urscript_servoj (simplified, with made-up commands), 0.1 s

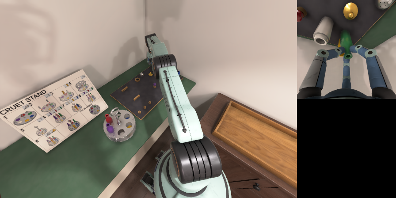R joints 40 66 30 -6 56 -31, 564 -547 913, 17 -37 -91, 98 -6 20, 14, tips 0 -13 146, 16 9 147, -12 7 145. Torso joints 261. Base. Camera 23 153 1504, 41 -47 -78, -76 -65 0
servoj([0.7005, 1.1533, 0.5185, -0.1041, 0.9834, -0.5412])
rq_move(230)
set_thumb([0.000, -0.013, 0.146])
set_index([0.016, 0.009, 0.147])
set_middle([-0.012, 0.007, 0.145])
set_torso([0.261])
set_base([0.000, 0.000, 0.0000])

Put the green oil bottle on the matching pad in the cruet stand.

servoj([0.6962, 1.0970, 0.5600, -0.1130, 1.0016, -0.5179])
rq_move(255)
set_thumb([0.000, 0.000, 0.139])
set_index([-0.005, -0.004, 0.134])
set_middle([0.004, -0.002, 0.136])
